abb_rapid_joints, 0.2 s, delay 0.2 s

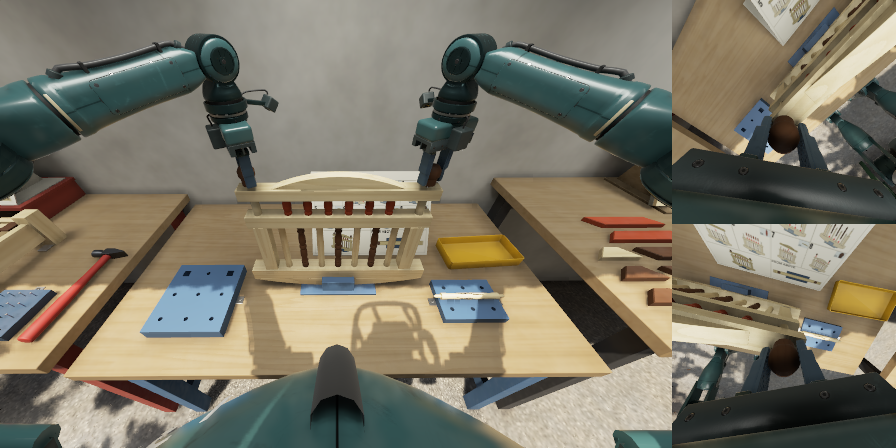R joints 102 33 -87 73 97 -101 -166, 549 -205 391, 0 0 -100, 46 -89 0, 35. L joints 104 33 -90 75 99 -100 162, 546 194 391, 1 0 -100, -87 -50 0, 35. Torso joints 365. Base. Head 0 42. Camera 113 0 640, 75 0 -67, 0 -100 0
T_ROB_R: MoveAbsJ [101.9,33.4,-87.4,73.4,97.1,-101.3,-166.4], vmax, fine, tool0;
T_ROB_R: g_MoveTo 34.7;
T_ROB_L: MoveAbsJ [103.8,32.7,-90.5,74.5,99.2,-99.5,162.5], vmax, fine, tool0;
T_ROB_L: g_MoveTo 34.6;
Set_torso [365.0];
Set_base [0.0,0.0,0.0];
Set_head [0.2,41.7];

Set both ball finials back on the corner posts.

T_ROB_R: MoveAbsJ [101.6,33.4,-87.5,73.5,96.9,-101.0,-166.4], vmax, fine, tool0;
T_ROB_R: g_MoveTo 0.1;
T_ROB_L: MoveAbsJ [103.4,32.8,-90.6,74.8,99.0,-99.2,163.0], vmax, fine, tool0;
T_ROB_L: g_MoveTo 0.0;
